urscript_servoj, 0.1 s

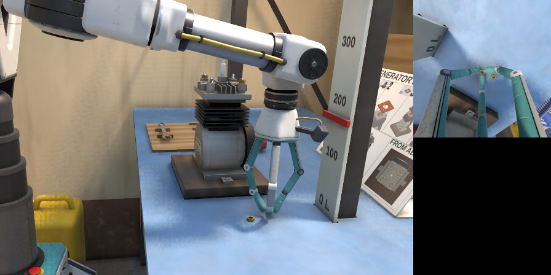R joints 84 49 -92 55 -90 78 -7, 660 -401 783, 0 0 -100, -97 -23 0, 10, tips 0 -12 199, 10 6 199, -10 5 199. Torso joints 311. Camera 443 -1052 1121, 13 95 -29, 99 -12 5
servoj([1.4584, 0.8477, -1.5987, 0.9535, -1.5757, 1.3688, -0.1244])
rq_move(240)
set_thumb([0.000, -0.012, 0.199])
set_index([0.010, 0.006, 0.199])
set_middle([-0.010, 0.005, 0.199])
set_torso([0.311])

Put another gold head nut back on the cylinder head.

servoj([1.4664, 0.8502, -1.5973, 0.9575, -1.5756, 1.3785, -0.1238])
rq_move(255)
set_thumb([0.000, -0.010, 0.198])
set_index([0.008, 0.004, 0.198])
set_middle([-0.007, 0.004, 0.198])
